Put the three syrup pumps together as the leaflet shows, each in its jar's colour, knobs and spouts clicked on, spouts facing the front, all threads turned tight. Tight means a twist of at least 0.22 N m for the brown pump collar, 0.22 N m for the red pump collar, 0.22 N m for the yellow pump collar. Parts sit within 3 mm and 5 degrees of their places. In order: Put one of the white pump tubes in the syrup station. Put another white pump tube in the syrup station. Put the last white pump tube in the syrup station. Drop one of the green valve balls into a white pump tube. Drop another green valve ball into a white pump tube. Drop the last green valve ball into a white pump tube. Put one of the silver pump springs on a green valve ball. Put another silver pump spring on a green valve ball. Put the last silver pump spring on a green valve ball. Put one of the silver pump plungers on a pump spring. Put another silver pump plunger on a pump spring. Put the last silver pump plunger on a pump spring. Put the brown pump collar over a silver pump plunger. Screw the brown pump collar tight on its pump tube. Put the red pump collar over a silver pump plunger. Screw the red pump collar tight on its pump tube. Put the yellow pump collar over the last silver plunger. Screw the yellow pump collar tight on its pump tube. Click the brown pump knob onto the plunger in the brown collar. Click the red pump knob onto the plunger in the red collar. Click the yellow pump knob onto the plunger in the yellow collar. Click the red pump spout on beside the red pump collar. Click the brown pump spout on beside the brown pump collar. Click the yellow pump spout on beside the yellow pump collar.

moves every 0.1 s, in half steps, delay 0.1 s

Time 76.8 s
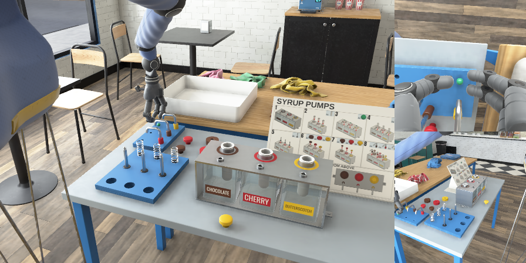C526 R453669630500600500538500592023t500477659i515522660m485523660e479528538

R504506494
R507516491
R508524493
R506526496
R502522496
R500516496
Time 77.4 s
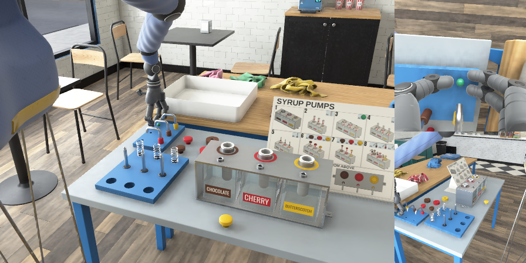C526 R455675629500600500538500592023t500477659i515522660m485523660e477532537

hold
hold
R500502496t500505500i500496500m500496500
R500502496500498500500t500506500
Ri500496500m500496500
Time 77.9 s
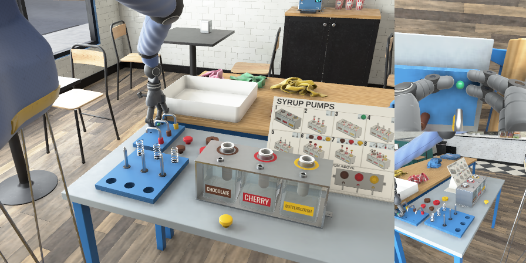C526 R455677629500600500538500593018t500479658i515520659m485521659e476533537

Rt500503501i500496501m500496501
Rt500502501i500496501m500496501
Rt500502501i500496501m500496501
Rt500503500i500495500m500495500
Rt500498500i500495500m500501500
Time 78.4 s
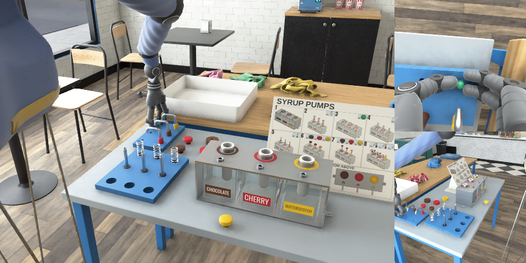C526 R455677629500600500537500593008t500484659i515514660m485515660e476533537

Ri500495500m500501500
R498502496i500495500
Rt500502500i500501500m500498500
Rt500505499i500501500m500497500
Rt500506498m500495499
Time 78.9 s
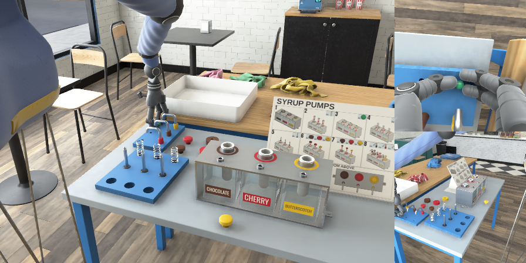C526 R455677629500600500537500593005t500484658i515508659m485515659e476533537

Ri500499499
R498498496t500504498i500498499m500495498
R494488498i500497499
R488474501t500504498
R488462501m500494498
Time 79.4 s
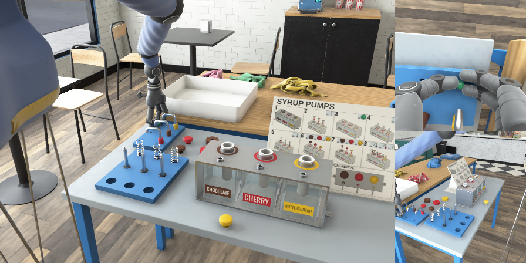C526 R454676629500600500537500593002t500486658i515507658m485515660e477532538

R492456499
R496442500e509466507
R496428498e515454509
R498412496
R498400494
